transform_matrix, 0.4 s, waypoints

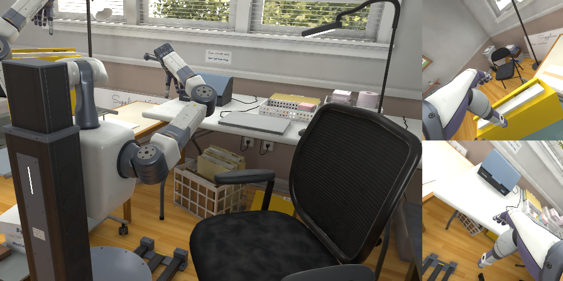R 621 13 874, 0 0 -100, 100 0 0, 96, tips 15 -12 123, 21 106 124, 4 106 125, -13 107 122, -28 104 102. L 369 493 1141, 11 23 -97, -44 -86 -25, 96, tips 15 12 123, 21 -106 124, 4 -106 125, -13 -107 122, -27 -101 104. Base. Camera -709 -743 1221, 87 36 -35, 40 -92 5
right matrix: 0.001 1.000 -0.001 0.621 1.000 -0.001 0.000 0.013 0.000 -0.001 -1.000 0.874; gripper: 0.096; thumb: 0.015 -0.012 0.123; index: 0.021 0.106 0.124; middle: 0.004 0.106 0.125; ring: -0.013 0.107 0.122; little: -0.028 0.104 0.102
left matrix: 0.890 -0.441 0.115 0.369 -0.456 -0.861 0.226 0.493 -0.001 -0.253 -0.967 1.141; gripper: 0.096; thumb: 0.015 0.012 0.123; index: 0.021 -0.106 0.124; middle: 0.004 -0.106 0.125; ring: -0.013 -0.107 0.122; little: -0.027 -0.101 0.104
base: 0.000 0.000 0.000

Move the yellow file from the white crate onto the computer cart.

done
